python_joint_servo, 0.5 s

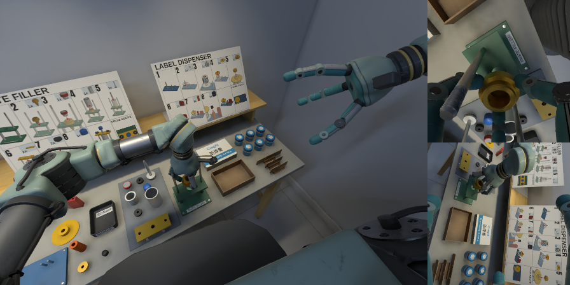R joints 27 126 -31 124 -23 56 146, 338 -329 1272, 38 71 -60, 90 -15 40, 142, tips 0 -82 147, 71 41 147, -71 41 147. L joints 73 6 -86 94 -145 114 -122, 438 -54 953, 0 0 -100, -99 -14 0, 43, tips 0 29 146, 25 -14 146, -26 -15 146. Torso joints 466. Base. Camera 100 -30 1502, 64 -23 -74, -34 -94 0
right.servo_j([0.465, 2.191, -0.550, 2.158, -0.396, 0.978, 2.547])
right.gripper.move(0.142)
right.move_thumb(0.000, -0.082, 0.147)
right.move_index(0.071, 0.041, 0.147)
right.move_middle(-0.071, 0.041, 0.147)
left.servo_j([1.270, 0.104, -1.504, 1.642, -2.527, 1.987, -2.132])
left.gripper.move(0.043)
left.move_thumb(0.000, 0.029, 0.146)
left.move_index(0.025, -0.014, 0.146)
left.move_middle(-0.026, -0.015, 0.146)
torso.move(0.466)
base.move(0.000, 0.000, 0.000)

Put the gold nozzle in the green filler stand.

right.servo_j([0.466, 2.191, -0.551, 2.159, -0.396, 0.978, 2.546])
left.servo_j([1.271, 0.104, -1.546, 1.627, -2.496, 1.923, -2.101])
left.gripper.move(0.028)
left.move_thumb(0.000, 0.014, 0.141)
left.move_index(0.006, -0.004, 0.138)
left.move_middle(-0.006, -0.004, 0.137)
